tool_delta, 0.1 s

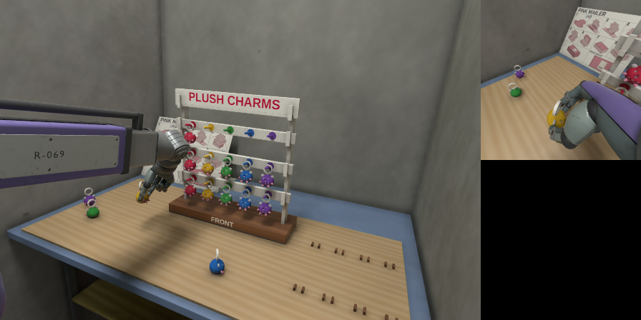R -281 385 830, -50 86 -15, -1 16 99, 32, tips 15 23 122, 23 69 123, 6 70 122, -8 28 65, -17 31 56. Base. Camera 515, 1 30 95, 100 -4 0

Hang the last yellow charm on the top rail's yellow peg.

R496502483494501513485t501512497i500493499m500496499r500500498l500500501 B500500500
